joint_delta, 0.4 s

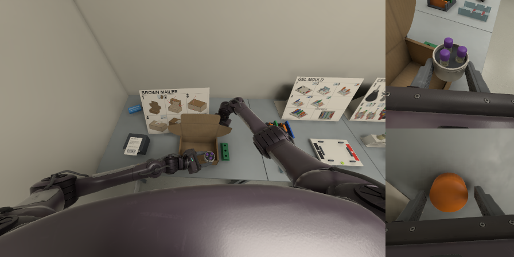R joints 45 14 -32 30 -56 -52 -77, 581 -227 29, 0 0 -100, -61 -80 0, 81. L joints 28 37 -86 98 -4 0 -148, 344 -103 127, 22 -88 -42, -97 -24 0, 52. Torso joints 875. Base. Camera 125 -6 791, 53 -4 -85, -8 -100 0

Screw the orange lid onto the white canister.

R500500500500500500500476 L500500500500500500500491 B500500500
